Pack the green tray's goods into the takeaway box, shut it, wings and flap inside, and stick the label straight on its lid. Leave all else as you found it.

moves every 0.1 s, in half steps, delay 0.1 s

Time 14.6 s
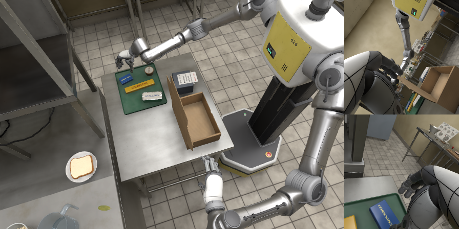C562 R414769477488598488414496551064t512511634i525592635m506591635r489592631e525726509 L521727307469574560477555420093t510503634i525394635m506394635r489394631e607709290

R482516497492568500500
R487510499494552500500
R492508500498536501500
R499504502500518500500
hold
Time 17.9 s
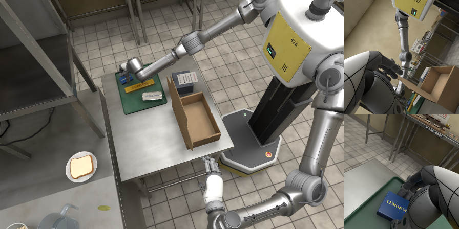C562 R409790476483598490448500586046t513519634i524581635m507582636r489582632e517722479 L521727307468574560477555420093t510503634i525394635m506394635r489394631e607709290

R523448508t501521496
R543446511500494500500t501521496i500489498r500497499
R568442512500482500500t501521496
R594448511501470498500t501521496
R613456504501462496500t501521496r500497500
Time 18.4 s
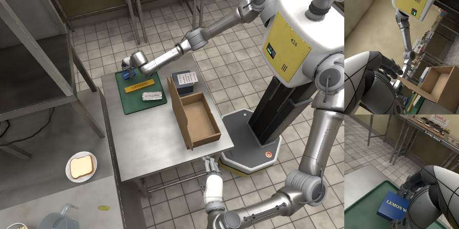C562 R418778477482598489443499582046t513519634i525581635m507582636r489582631e525730495 L521727307469574560477555420093t510503634i525394635m506394635r489394631e607709290

R621466493501458496500t501521496e577538589
R622472483501458496500t501521496e573528582
R623476472501458496500t501521496e569522568
R624480461501458496500t501521496e565518555
R624482453499460496500t501521496e558514544
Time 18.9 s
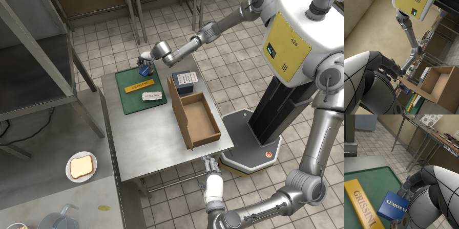C562 R448770474488598486418499558046t513519634i525581635m507582636r489582631e546740518 L521727307469574560477555420093t510503634i525394635m506394635r489394631e607709290

R622484445498460494500t501521496e551512535
R618486438499460496500t501521496e544510525
R617486430497460497500t501521496e537512515
R611488423497462497500t501521496e530512502
R604490417497464497500t501521496e518514491
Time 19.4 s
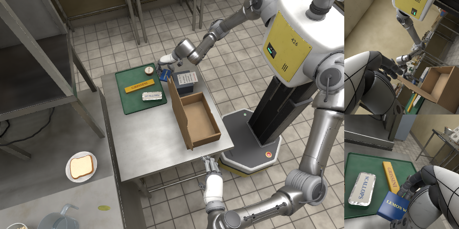C562 R479765459495598483403500526046t513519634i525581635m507582636r489582631e560744527 L521727307469574560477555420093t510503634i525394635m506394635r489394631e606709290

R596490411497466497500t501521496e509516479
R592492406498468499500t501521496e503520466
R584492400498468499500t501521495e495520454
R578494391496468499500t501521495e487520439
R572496385496470499500t501521496e482522426
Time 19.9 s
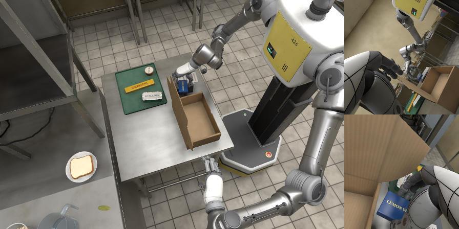C562 R504763436501598481400500497046t513519634i525581635m507582636r489582631e563748520 L521727307469574560477555420093t510503634i525394635m506394635r489394631e606709290

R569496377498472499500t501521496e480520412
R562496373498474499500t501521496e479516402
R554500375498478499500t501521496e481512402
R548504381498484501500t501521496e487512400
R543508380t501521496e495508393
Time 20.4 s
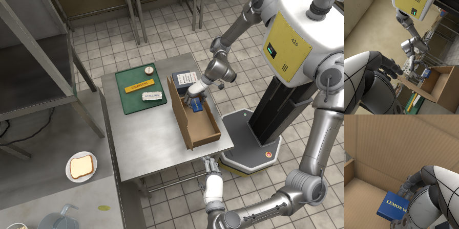C562 R519763407505598481403500475046t513519634i525581635m507582636r489582631e559753498 L521727307468574560477555420093t510503634i525394635m506394635r489394631e606709290

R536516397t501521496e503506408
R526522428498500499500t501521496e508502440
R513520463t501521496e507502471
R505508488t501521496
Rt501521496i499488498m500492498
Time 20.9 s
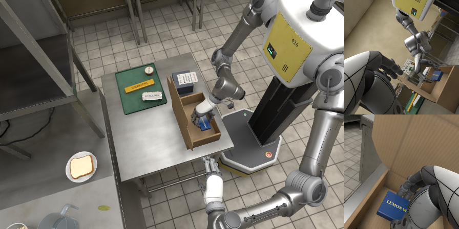C562 R528767381506598481405500470046t513519634i525581635m507582636r489582631e559754479 L521727307468574560477555420093t510503634i525394635m506394635r489394631e606709290

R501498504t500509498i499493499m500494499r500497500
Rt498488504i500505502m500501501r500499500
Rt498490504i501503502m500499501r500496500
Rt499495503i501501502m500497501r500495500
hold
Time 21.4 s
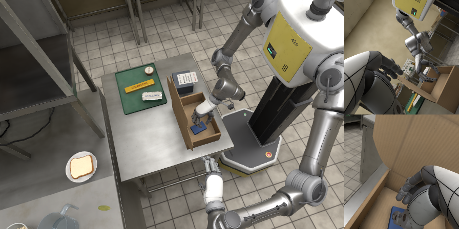C562 R528768381506598480404500470026t515531634i524573635m507574635r489577631e559755479 L521727307468574560477555420093t510503634i525394635m506394635r489394631e606709290

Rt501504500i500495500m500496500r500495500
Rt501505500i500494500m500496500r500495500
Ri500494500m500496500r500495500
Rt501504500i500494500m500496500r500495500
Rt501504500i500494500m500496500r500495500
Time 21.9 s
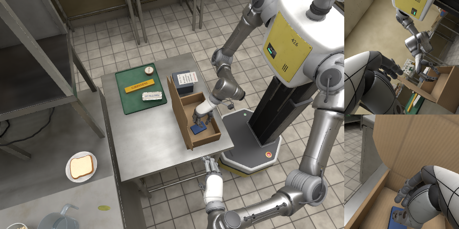C562 R528768381506598480404500470014t516536634i525566636m507567635r489569631e559755479 L521727307468574560477555420093t510503634i525394635m506394635r489394631e606709290

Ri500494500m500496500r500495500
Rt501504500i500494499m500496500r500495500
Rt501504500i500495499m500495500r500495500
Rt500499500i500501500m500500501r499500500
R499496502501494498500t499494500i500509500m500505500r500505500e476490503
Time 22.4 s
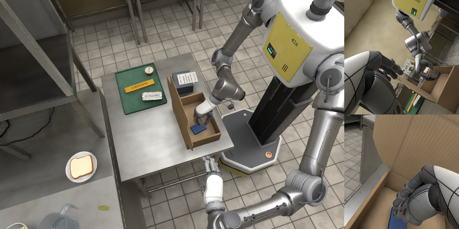C562 R528768381506598480404500470000t517542634i525556635m507560635r489560631e559755479 L521727307468574560477555420093t510503634i525394635m506394635r489394631e606709290

R493494506507484494500t498491500i500512500m500509500r500509500e457480508
R493490510509472489500t498490500i500513500m500510500r500510500e449476510
R499484513510462485500t498489500i500512500m500511500r500511500e447474513
R510480514508456485500t498489500i500511500m500511500r500511500
R519478517505454488500t498489500i500511500m500511500r500511500
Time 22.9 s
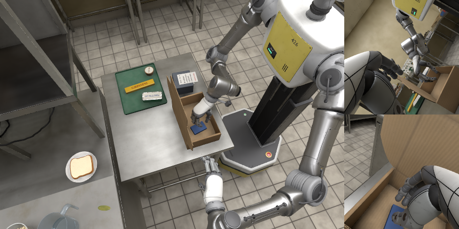C562 R527766382516598488412509454025t515530634i525572635m507572635r488572631e550750481 L521727307468574560477555420093t510503634i525394635m506394635r489394631e606709290

R529482523500452492500t498489500i500511500m500510500r500511500
R534484524496450495500t498489500i500510500m500510500r500510500
R534486526495450497500t499491500i500509500m500509500r500509500
R531488522494450500500
R528492519494450502500
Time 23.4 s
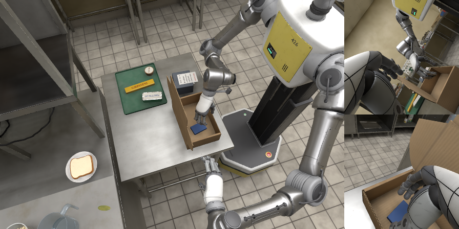C562 R534762388525597498440514421059t512513634i525589635m507589635r489589631e542745490 L521727307468574560477555420093t510503634i525394635m506394635r489394631e607709290

R524496518493450504500
R519498516491452507500
R514500513491454507500
R505504509491454507500
R495508505492452508500
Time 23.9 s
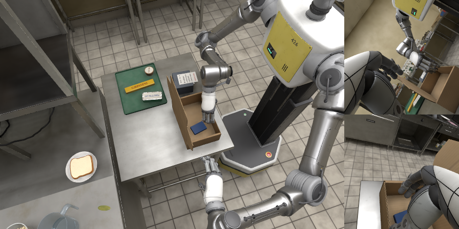C562 R540761392520598502478507403064t512511634i525591635m507591635r489592631e536739498 L521727307468574560477555420093t510503634i525394635m506394635r489394631e607709290

R487512499493450510500
R479516498493452512500
R471520493493454512500
R464522491493454512500
R459526487493456512500
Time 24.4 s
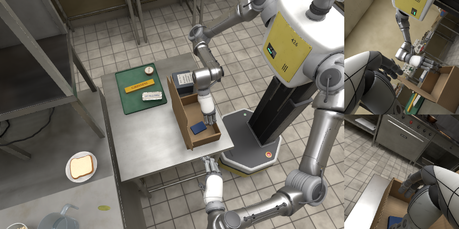C562 R535765391509600503521501402064t512511634i525591635m507591635r489592631e526730500 L521727307468574560477555420093t510503634i525394635m506394635r489394631e607709290

R454528486493462512500
R459528487496474507500
R468526490
R482518495
R494506500
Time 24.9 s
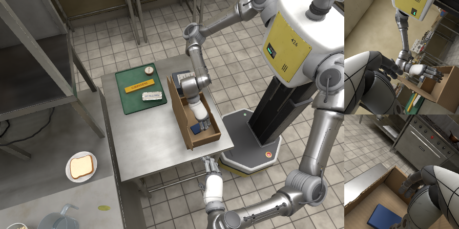C562 R524773387501600500547500412064t512511634i525591635m507591635r488592631e519723495 L521727307468574560477555420093t510503634i525394635m506394635r489394631e607709290

R499498502499500502500
R501498504
hold
hold
hold
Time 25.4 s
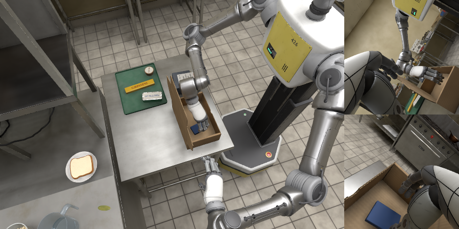C562 R523774387500600500547500412064t512511634i525591635m507591635r488592631e520724494 L521727307468574560477555420093t510503634i525394635m506394635r489394631e607709290

hold
R501498502
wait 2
R501514504
R499530504
R500546506
R501552504500502500500
R501548504
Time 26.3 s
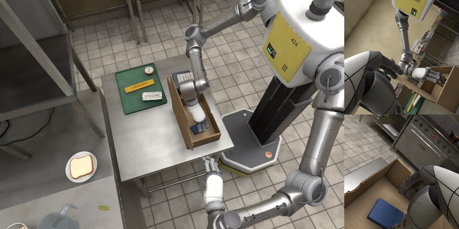C562 R523778387500600500547500412064t512511634i525591635m507591635r488592631e521725494 L521727307468574560477555420093t510503634i525394635m506394635r489394631e607709290

R503536503t500503500i500498500m500498500r500498500
R503528503t501506500i500494500m500495500r500495500
R501526504m500495500r500495500
R501520502t501504500i500495500m500495500r500495500
R501512502t501503500i500495500m500495500r500495500
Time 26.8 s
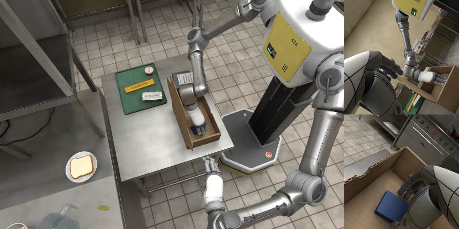C562 R523789387500600500547500411055t513516634i525586635m507587635r489588631e524729494 L521727307468574560477555420093t510503634i525394635m506394635r489394631e607709290

Rt501504500i500495500m500495500r500495500
R501500504t500499500i500499500m500495500r500495500
Rt500504499i500499500m500499499r500495500
Rt501513498i499495499m500498499r500499500
R502498501t502522496i499490499m500497499r500498500
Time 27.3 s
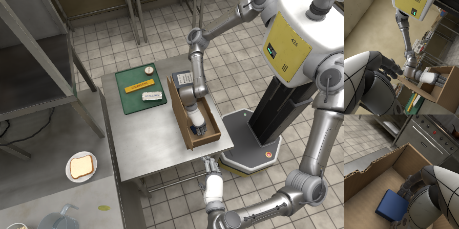C562 R523791387500600500546500411050t513516634i525583635m507582635r489581631e525730493 L521727307468574560477555420093t510503634i525394635m506394635r489394631e607709290

R502486501t501521496m500496499
R504474501t501521496i499488498m500493499r500497499
R508470500498506501500t501520497r500496499
R518474497500512500500t501520497
R528480496500522500500t501521496
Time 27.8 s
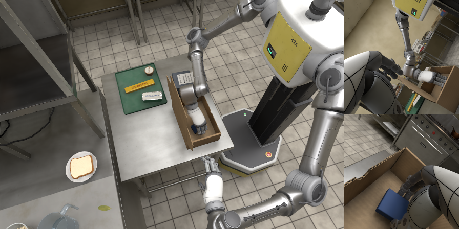C562 R523787387500600500545500411046t513519634i525582635m507582635r488582631e524729494 L521727307468574560477555420093t510503634i525394635m506394635r489394631e607709290

R533482493500530500500t501521496
R526490497500522500500t501521496
Rt501521496
Rt501521496
Rt501521496
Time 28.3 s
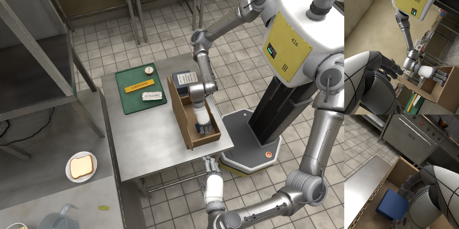C562 R529784386500600500530500404046t513519634i525581635m507582635r488582631e529734496 L521727307468574560477555420093t510503634i525394635m506394635r489394631e607709290

Rt501521496
R502498501t501521496
R502508501498500501500t501521496
R502526501t501521496
R501534502t500511498i500494499m500497499r500499500
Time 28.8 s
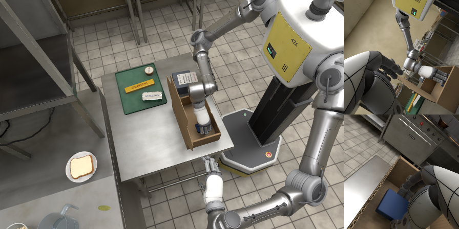C562 R529785385500600500530500405046t513519634i525581635m507582635r488582631e530734496 L521727307468574560477555420093t510503634i525394635m506394635r489394631e607709290

R501528502t500499500i500499500m500499500r500499500
R501516502i500501500m500501500r500501500
hold
Rt500501500i500501500m500502500r500502500
Rt500500499i500501500r500502500
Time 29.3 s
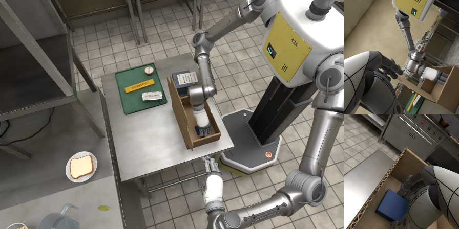C562 R529791385500600500530500405050t513516634i525583635m507583635r488583631e532736495 L521727307468574560477555420093t510503634i525394635m506394635r489394631e607709290

Rt499496500i500505500m500505500r500505500
R501494504i500506500m500504500
R501484504500498500500t500498500i500503500
R501466504
R501446502
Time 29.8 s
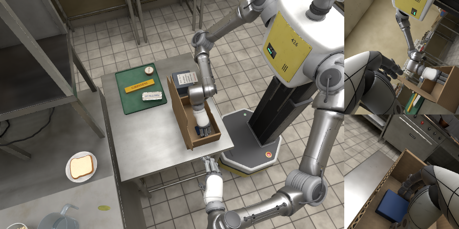C562 R529790385500600500530500405059t512513634i525588635m507588635r488588631e531736495 L521727307468574560477555420093t510503634i525394635m506394635r489394631e607709290

R494430514t500497500i500503500m500503500r500503500
R481418543t499494500i500506500m500507500r500507500
R467420574m500506500
R457432597i500503500
R450448610
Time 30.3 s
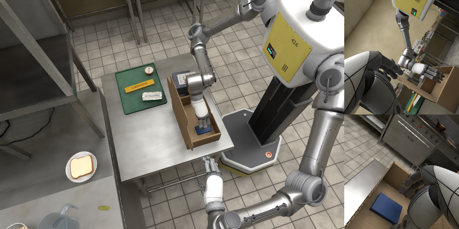C562 R525772393500600499530500405068t512509634i525593635m507594635r488594631e525728503 L521727307468574560477555420093t510503634i525394635m506394635r489394631e607709290

R449460614e498444598
R447468614501502498500e508444597
R447474616501504496500e514438596
R444478619
R445484621499504498500
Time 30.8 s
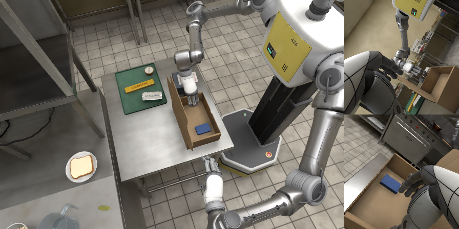C562 R513763418500600499530499404070t512508634i525594635m507594635r488595631e526713529 L521727307468574560477555420093t510503634i525394635m506394635r489394631e607709290

R444490619499506498500
R444500619501506498500
R440510614501508498500
R434520606501510498500
R423530582502514499500
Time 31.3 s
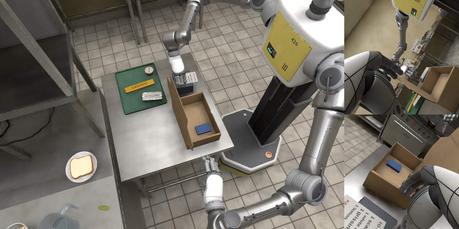C562 R497761451502600498524497403070t512508634i525594635m507594635r488595631e533697549 L521727307468574560477555420093t510503634i525394635m506394635r489394631e607709290

R407536545502516501500
R396534498503518503500
R395526450504516505500
R403516419504514505500
R413510404
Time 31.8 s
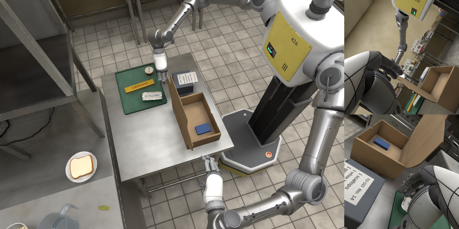C562 R476769461502600498512498401070t512508634i525594635m507594635r488595631e529701542 L521727308468574560477555420093t510503634i525394635m506394635r489394631e606709290

R427508410501506504500
R449508429
R474508458
R490504480501500504500
hold
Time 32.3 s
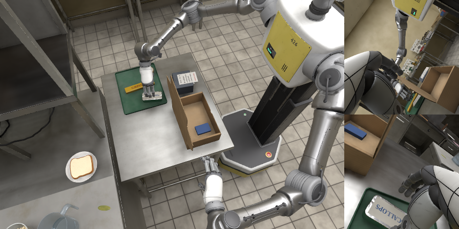C562 R456772440501600499506499400070t512508634i525594635m507594635r488595631e517707521 L521727307469574560477555420093t510503634i525394635m506394635r489394631e607709290

hold
hold
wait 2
R502498499
hold
hold
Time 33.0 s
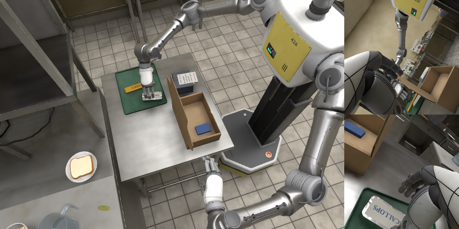C562 R455773439500600500506500400070t512508634i525594635m507594635r488595631e517707520 L521727307468574560477555420093t510503634i525394635m506394635r489394631e607709290

hold
R502514501
R503530503
R504546505
R504550505
R503546503
